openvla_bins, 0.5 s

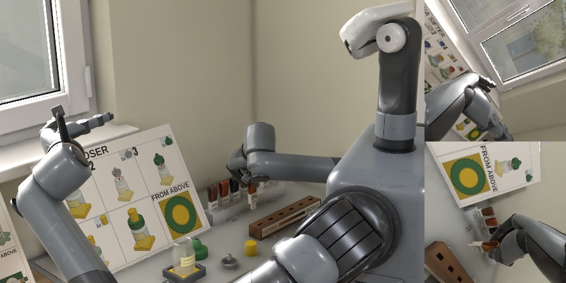R 102 105 1845, 40 61 68, -75 -21 62, 8, tips 16 35 123, 25 60 125, 6 59 124, -13 42 57. L -247 -38 1345, 44 -42 79, 84 -10 -53, 96, tips 17 13 122, 29 -106 123, 6 -107 125, -18 -107 121. Camera 839, -3 -94 -33

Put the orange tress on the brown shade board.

142 150 87 128 128 128 0 128 128 128 128 128 128 128 128 128 128 128 128 128 128 128 128 128 128 255 128 128 128 128 128 128 128 128 128 128 128 128
